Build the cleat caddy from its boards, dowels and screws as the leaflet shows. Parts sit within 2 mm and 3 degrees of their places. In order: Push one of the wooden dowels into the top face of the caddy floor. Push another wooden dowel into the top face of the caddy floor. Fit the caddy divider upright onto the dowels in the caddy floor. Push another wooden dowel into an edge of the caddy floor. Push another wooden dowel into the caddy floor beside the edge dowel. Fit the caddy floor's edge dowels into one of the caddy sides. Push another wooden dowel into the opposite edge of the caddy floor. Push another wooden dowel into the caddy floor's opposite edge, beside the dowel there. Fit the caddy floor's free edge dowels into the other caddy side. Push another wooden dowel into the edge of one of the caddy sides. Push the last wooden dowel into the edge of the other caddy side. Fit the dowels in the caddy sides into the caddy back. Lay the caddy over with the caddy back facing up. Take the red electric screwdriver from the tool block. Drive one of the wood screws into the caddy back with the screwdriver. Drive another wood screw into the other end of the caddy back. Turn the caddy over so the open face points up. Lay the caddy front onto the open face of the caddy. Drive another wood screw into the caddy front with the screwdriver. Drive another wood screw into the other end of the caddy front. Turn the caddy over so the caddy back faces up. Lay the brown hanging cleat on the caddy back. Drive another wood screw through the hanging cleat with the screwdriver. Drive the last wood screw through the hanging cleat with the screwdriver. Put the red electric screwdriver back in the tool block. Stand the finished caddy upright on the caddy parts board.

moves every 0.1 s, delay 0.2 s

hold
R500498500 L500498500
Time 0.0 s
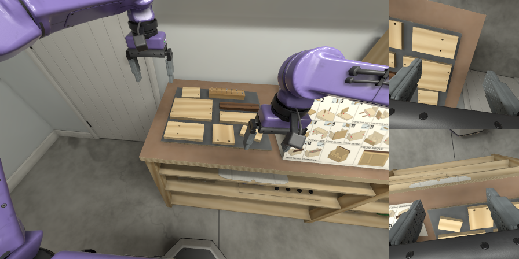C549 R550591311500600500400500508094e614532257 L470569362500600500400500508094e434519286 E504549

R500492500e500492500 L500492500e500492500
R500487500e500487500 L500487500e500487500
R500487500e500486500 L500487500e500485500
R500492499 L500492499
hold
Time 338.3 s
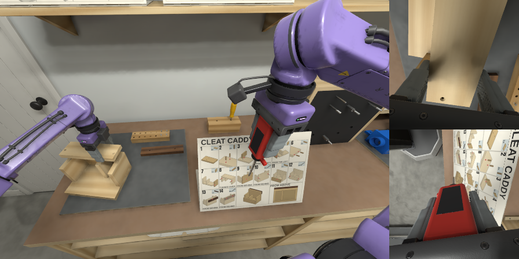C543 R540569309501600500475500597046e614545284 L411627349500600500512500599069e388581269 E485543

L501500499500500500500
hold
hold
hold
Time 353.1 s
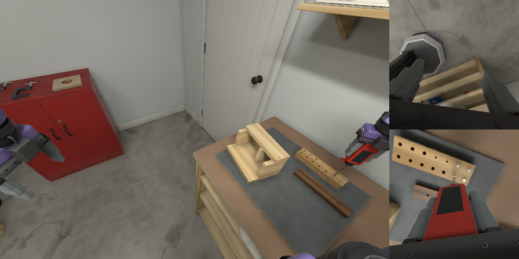C543 R653619338500600500586500450046e631575258 L408588301500600500511500599088e370562233 E485543

hold
R501501500500500500500
hold
hold
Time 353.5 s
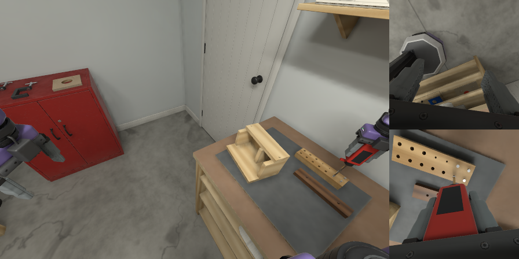C543 R653620338500600500586500450046e631575258 L408588301500600500511500599088e370562233 E485543

hold
hold
R500487500
R499473502
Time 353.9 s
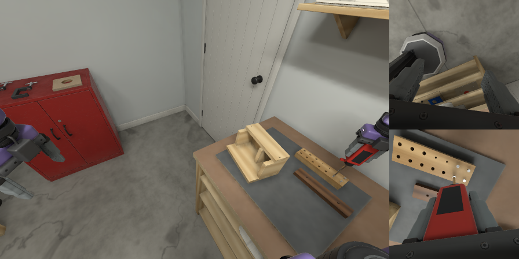C543 R653619338500600500586500450046e631575258 L408588301500600500511500599088e370562233 E485543

R497460515503499498500
R493457530507498496500
R483463549514495490500
R473470563520492486500
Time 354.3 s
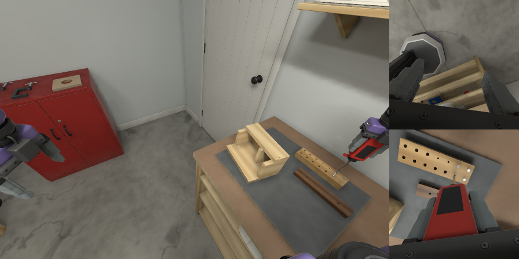C543 R652610342501600503587500450046e630575261 L408587301500600500511500599088e369562233 E485543

R461475569523488482500
R453475568523485482500
R445475563519484483500
R440474558514485486500
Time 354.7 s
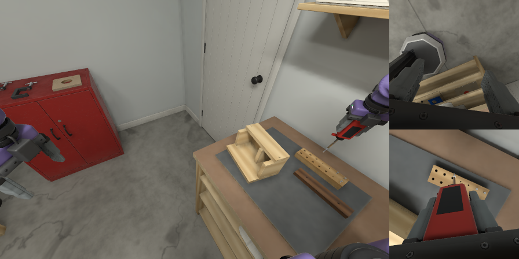C543 R641601364518594527592494461046e628575268 L408588301500600500511500599088e369562232 E485543

R435475554508486489500
R432476550502487493500
R429477544496487496500e468496558
R427478539491488500500e458493563
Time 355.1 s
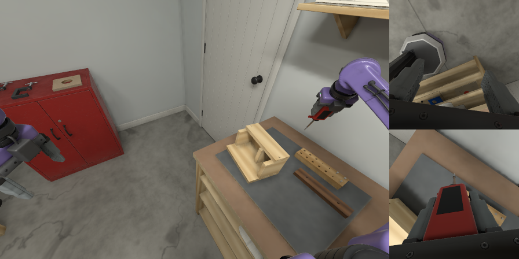C543 R624594380524590538595486473046e624574281 L408588301500600500511500599088e369562233 E485543

R424479532486489504500e448488565
R423480526481490507500e438481562
R424480519479491510500
R428481512478492511500
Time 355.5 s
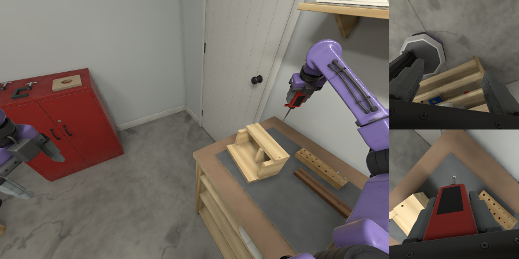C543 R598587392515596525599487489046e609571302 L408588301500600500511500599088e369562233 E485543

R436483504481493511500
R445486498484494509500e446471521
R458492495489496506500e465479510
R471498494494498504500e483488505
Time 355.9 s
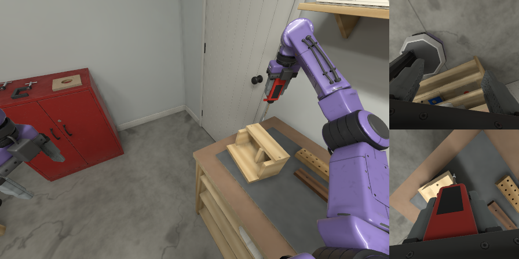C543 R580583394503600506600497497046e589562314 L408588301500600500511500599088e370562232 E485543

R484501495
R492501497
hold
hold
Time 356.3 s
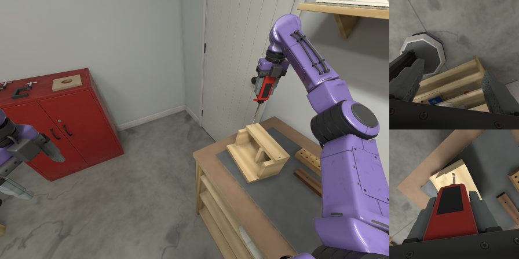C543 R572583393500600501600500499046e585559315 L408587301500600500511500599088e370562233 E485543

hold
hold
hold
R500502500499500500500
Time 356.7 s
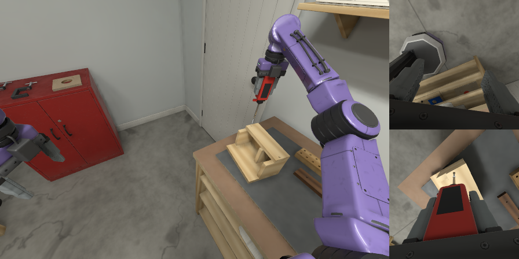C543 R572583393500600501600500499046e585559315 L408587301500600500511500599088e370562233 E485543

R500505500
R500507500
R500507500
R500506499
R500506499
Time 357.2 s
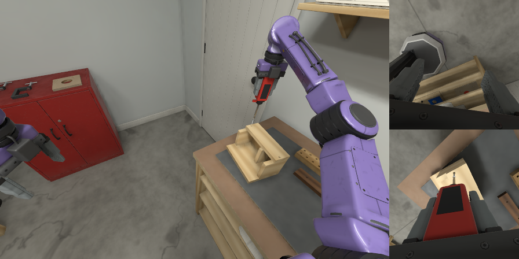C543 R572585393500600500600500499046e585560316 L408587301500600500511500599088e370562233 E485543

R500506499
R500507499
hold
hold
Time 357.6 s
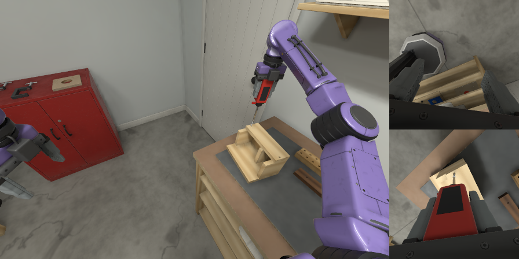C543 R572587393500600500600500499046e586561315 L408587301500600500511500599088e369562233 E485543

hold
hold
R500501500
R501504500
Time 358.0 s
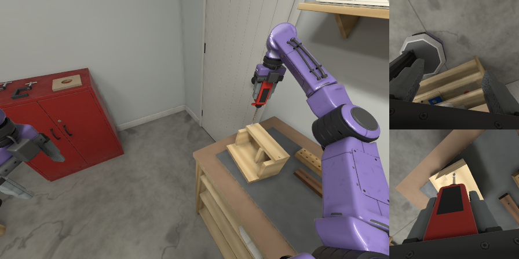C543 R572589393500600500600500499046e586562315 L408587301500600500511500599088e369562233 E485543

R501507500
R501507500
R500506499
R500505499
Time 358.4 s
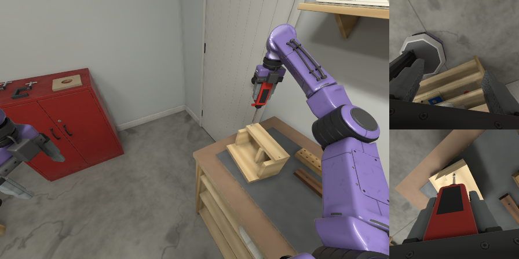C543 R572591393500600500600500499046e587563315 L408587301500600500511500599088e369562233 E485543

R500504499
R500503499
hold
hold
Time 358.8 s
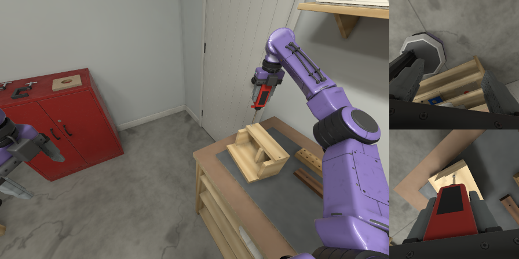C543 R572592393500600500600500499046e588563315 L408587301500600500511500599088e370562233 E485543

hold
R500503501
R501505501
R501508500
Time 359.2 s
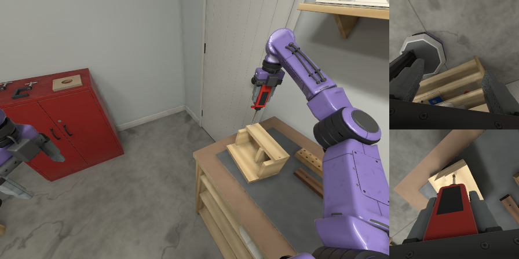C543 R572592393500600500600500499046e588563315 L408588301500600500511500599088e370562233 E485543

R501510500
R501512501
R501513502
R501514502
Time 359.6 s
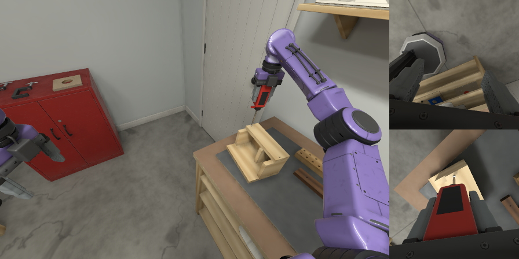C543 R572592394500600501600500500046e589564316 L408588301500600500511500599088e370562234 E485543

hold
R502515502
hold
R502515502
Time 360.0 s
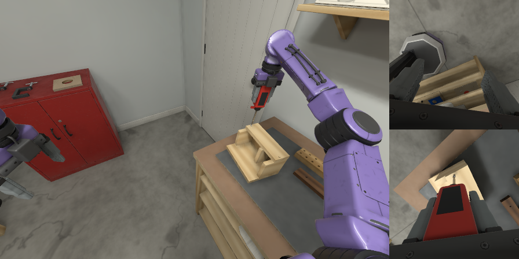C543 R572592394500600502600500500046e590564316 L408588301500600500511500599088e370563234 E485543

hold
R502515502
R501515502
R501515502
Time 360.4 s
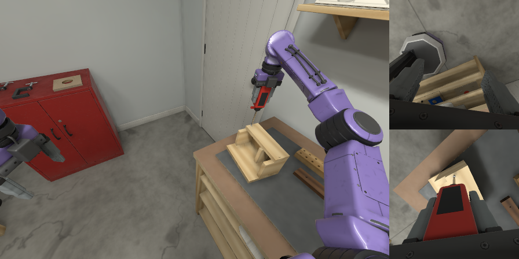C543 R572593394500600502600500500046e590564316 L408588301500600500511500599088e370563234 E485543

hold
R502515502
hold
R502515502
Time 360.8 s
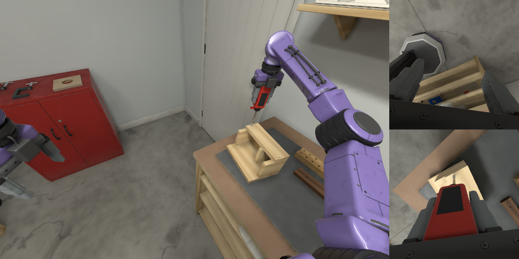C543 R572593394500600502600500500046e590564316 L408587301500600500511500599088e370563234 E485543

hold
hold
R501515502
R501515502
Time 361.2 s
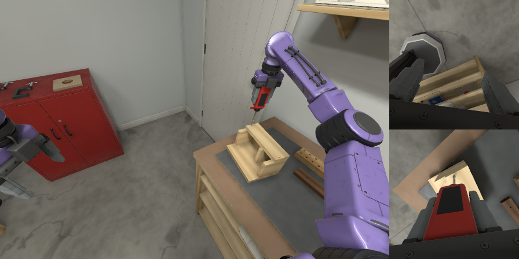C543 R572593394500600502600500500046e590565316 L408587301500600500511500599088e370563234 E485543

hold
R502516503
hold
hold
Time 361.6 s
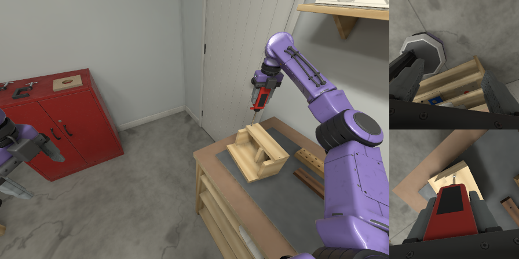C543 R572594394500600502600500500046e590565316 L408587301500600500511500599088e370562234 E485543

hold
R502515502
R502515502
R502516502
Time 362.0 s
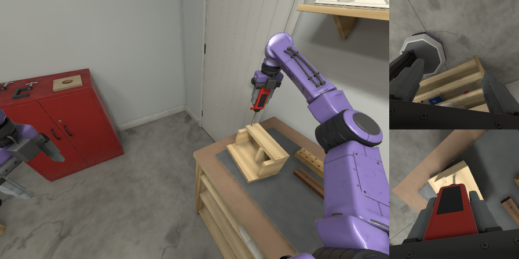C543 R572594394500600502600500500046e590565316 L408587301500600500511500599088e370563234 E485543

hold
hold
hold
hold
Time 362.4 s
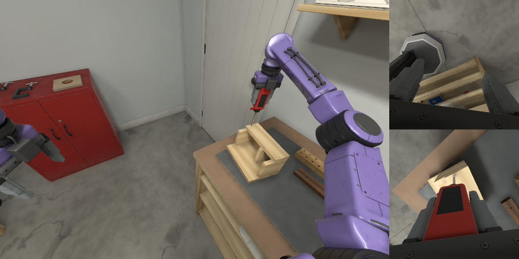C543 R572594394500600502600500501046e591565316 L408587301500600500511500599088e370563234 E485543

R501515502
R501515502
hold
R502516503
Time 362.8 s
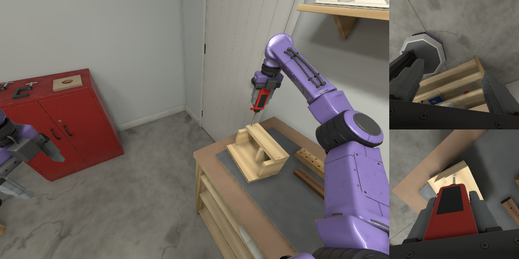C543 R572595394500600502600500500046e591565316 L408587301500600500511500599088e370562234 E485543

hold
hold
hold
hold
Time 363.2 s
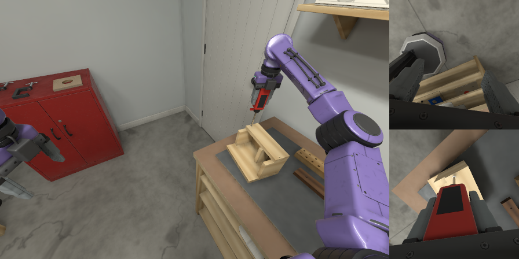C543 R572595394500600502600500501046e591565316 L408587301500600500511500599088e370563234 E485543

R501516502
hold
hold
hold
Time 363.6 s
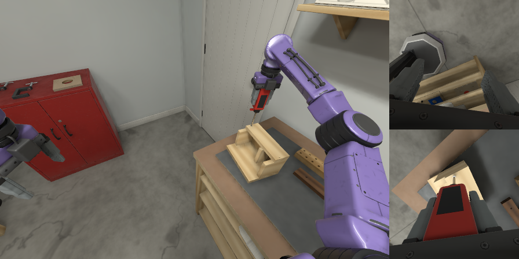C543 R572595394500600502600500501046e591566316 L408587301500600500511500599088e370563234 E485543

R502515503
hold
hold
hold
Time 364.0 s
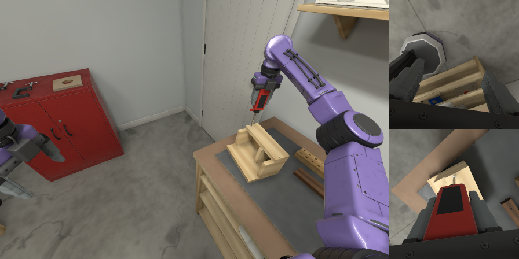C543 R572596394500600502600500502046e591566316 L408587301500600500511500599088e370563234 E485543

hold
hold
hold
hold
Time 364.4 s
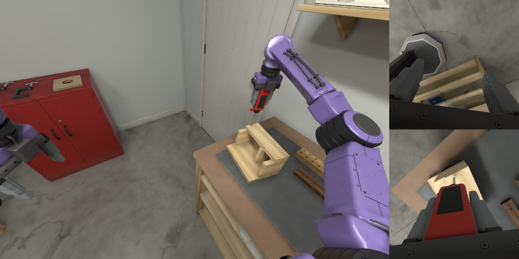C543 R572596394500600502600500501046e591566316 L408587301500600500511500599088e370563234 E485543

R502500502
R502485502
R503463502500502502500
R504445500504502503500
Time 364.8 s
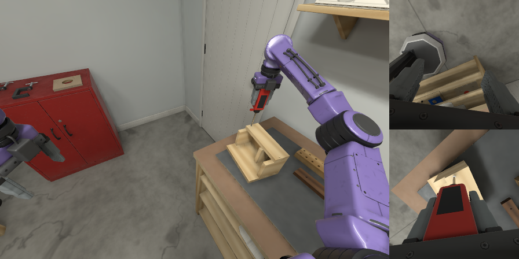C543 R572595393500600500600500500046e589565315 L408587301500600500511500599088e370562233 E485543

R507446495511503507500
R513463491516504511500
R523482488521505515500e565520465
R533494485523505518500
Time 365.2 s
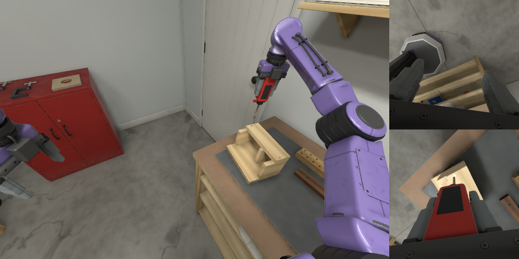C543 R574581393496600506600505498046e592559312 L408587301500600500511500599088e370562233 E485543

R543500477523507520500
R549503469519510522500
R549506463509518527500
R548511461497526532500
